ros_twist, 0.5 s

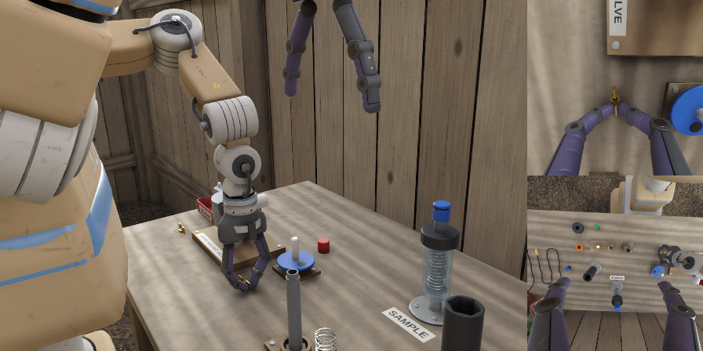R 344 -178 1215, 0 0 -100, 0 100 0, 126, tips 0 -74 146, 0 74 147. L 343 72 837, 0 0 -100, 100 5 0, 3, tips 0 11 146, 0 -8 147. Base. Camera 37 -594 1296, 44 83 -33, 87 -49 -6

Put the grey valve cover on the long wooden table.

right_twist: {linear: {x: 0.000, y: -0.001, z: 0.000}, angular: {x: 0.00, y: 0.00, z: 0.00}}
right_gripper: {position: 0.126}
right_thumb: {thumb_x: 0.000, thumb_y: 0.000, thumb_z: 0.000}
right_index: {index_x: 0.000, index_y: 0.000, index_z: 0.000}
left_twist: {linear: {x: 0.010, y: 0.027, z: 0.127}, angular: {x: 0.00, y: 0.00, z: -0.02}}
left_gripper: {position: 0.063}
left_thumb: {thumb_x: 0.000, thumb_y: 0.053, thumb_z: 0.000}
left_index: {index_x: 0.000, index_y: -0.059, index_z: -0.001}
cmd_vel: {linear: {x: 0.000, y: 0.000}, angular: {z: 0.000}}
